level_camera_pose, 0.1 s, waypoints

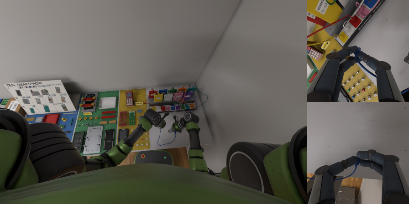R 174 911 226, -1 100 1, 95 0 31, 1, tips 0 -9 129, 12 6 130, -12 11 132. L 43 822 295, 1 86 51, 65 39 -66, 0, tips 0 6 143, 12 -8 147, -12 5 142. Base. Head 3 62. Camera 953, 0 88 47, 100 0 0
R544728306499600501595500531001t500500500i500500500m500500500 L511706324501586551565539434000t500500500i500500500m500500500 B500500500 E500500

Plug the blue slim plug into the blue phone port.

R549728304500600501595500531000t500503499m500494497 L519706332497594533571526435000t500469477i500533480m500519487
